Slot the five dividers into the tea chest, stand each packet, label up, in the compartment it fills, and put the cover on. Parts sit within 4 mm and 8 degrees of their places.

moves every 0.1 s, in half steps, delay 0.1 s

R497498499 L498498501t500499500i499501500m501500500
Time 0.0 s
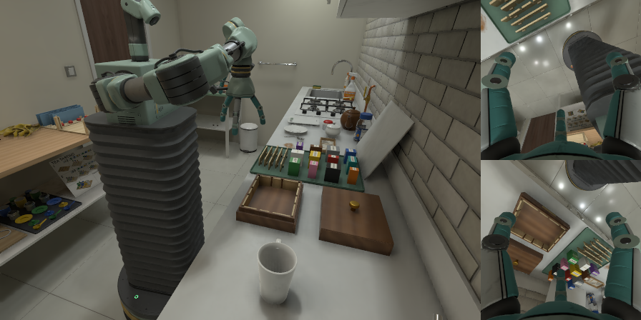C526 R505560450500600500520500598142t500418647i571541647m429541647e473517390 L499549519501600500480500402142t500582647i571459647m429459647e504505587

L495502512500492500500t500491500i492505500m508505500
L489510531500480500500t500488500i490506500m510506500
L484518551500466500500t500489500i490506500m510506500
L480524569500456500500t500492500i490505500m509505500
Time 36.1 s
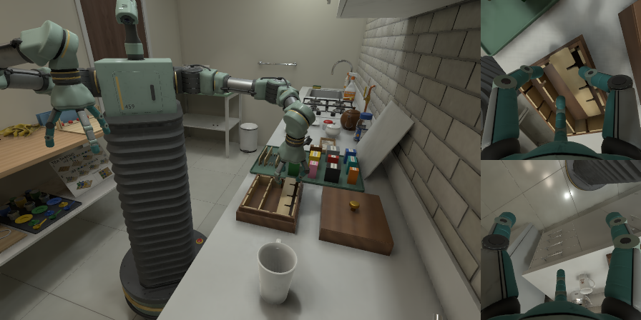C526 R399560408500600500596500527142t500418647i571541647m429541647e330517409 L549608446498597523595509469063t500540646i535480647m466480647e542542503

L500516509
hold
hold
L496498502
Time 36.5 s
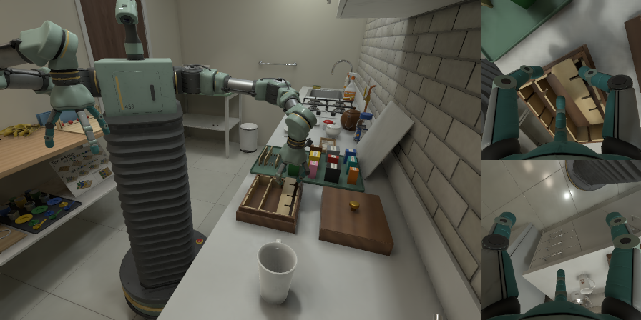C526 R399560408500600500596500527142t500418647i571541647m429541647e330517409 L550611449497597524595510469063t500540646i535480647m466480647e542544505

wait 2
L496498502
L496502502499500503500
L495506503
L491508505
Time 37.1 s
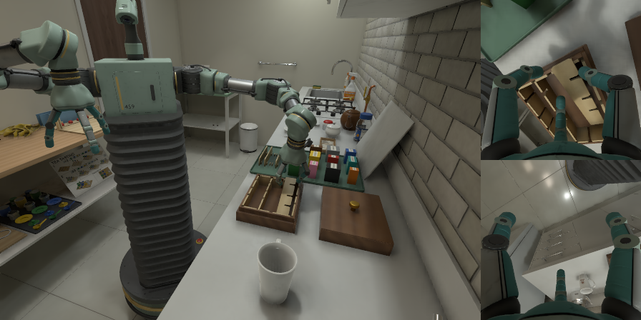C526 R399560408500600500596500527142t500418647i571541647m429541647e330517409 L550611449497597524595510469063t500540646i535480647m466480647e542544505

L489508506
L485506506
L485504506
L482502505
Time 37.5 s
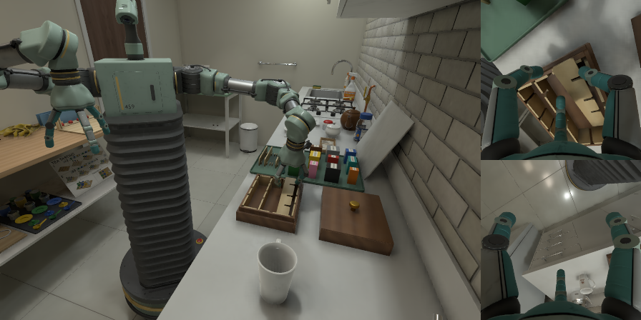C526 R399560408500600500596500527142t500418647i571541647m429541647e330517409 L549613450496597523595511469063t500540646i535480647m466480647e542545506

L482502505
L482500505
L482500505
L483498507
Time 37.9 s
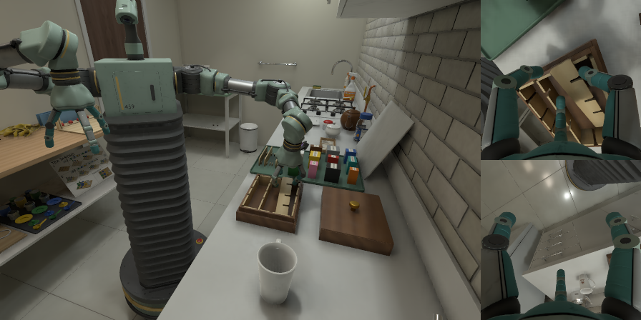C526 R399560408500600500596500527142t500418647i571541647m429541647e330517409 L547614450496597523595511469063t500540646i535480647m466480647e542545506

L483498507
L487496505
hold
hold
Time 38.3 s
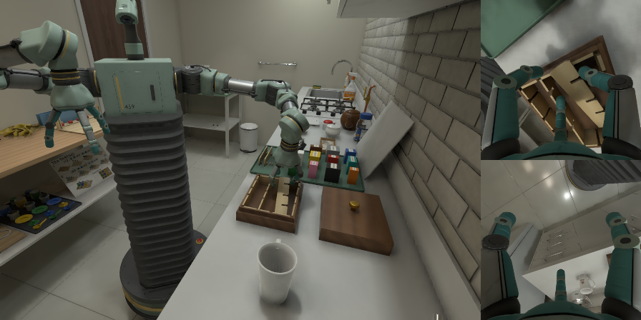C526 R399560408500600500596500527142t500418647i571541647m429541647e330517409 L544614451496597523595511469063t500540646i535480647m466480647e543545507

hold
L495492487499496494500
L492488472497492490500
L487492453496488484500
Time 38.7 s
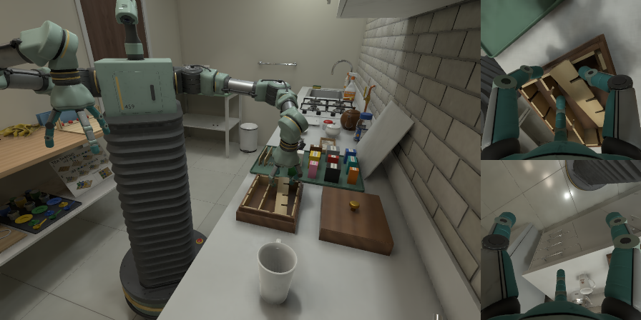C526 R399560408500600500596500527142t500418647i571541647m429541647e330517409 L544614450497597523595510470063t500540646i535480647m466480647e543545507

L484500443495486482500
L485512445495488482500
L488520455495490487500
L491524475
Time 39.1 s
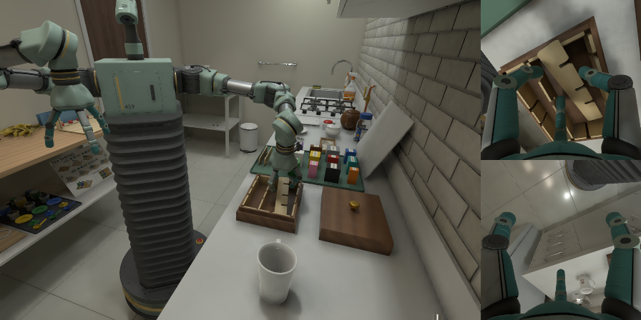C526 R399560408500600500596500527142t500418647i571541647m429541647e330517409 L542614441504598521597501476063t500540646i535480647m466480647e541546500

L495524491
hold
L497508504499500498500
hold
